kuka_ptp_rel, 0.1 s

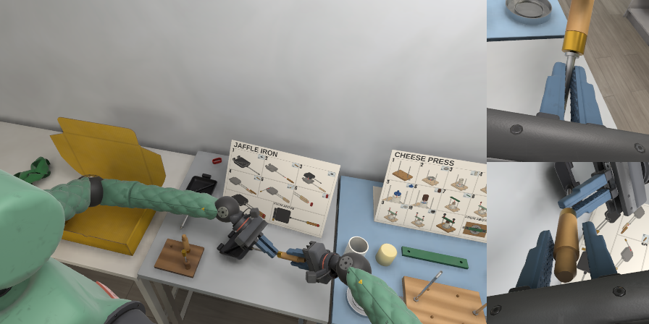R joints 53 82 -79 124 -56 36 -150, 559 -306 190, 13 80 -59, 27 54 80, 30. L joints 47 25 -77 107 -91 35 -42, 570 -235 144, -15 -91 -39, -99 16 0, 8. Torso joints 842. Base. Camera 45 -408 1136, 61 33 -72, 46 -89 -1

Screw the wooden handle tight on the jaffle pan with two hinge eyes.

R: PTP_REL {A1 -0.03, A2 -0.06, A3 0.02, A4 -0.06, A5 0.05, A6 0.01, A7 -0.14}
R: GRIP(0.4)
L: GRIP(0.0)
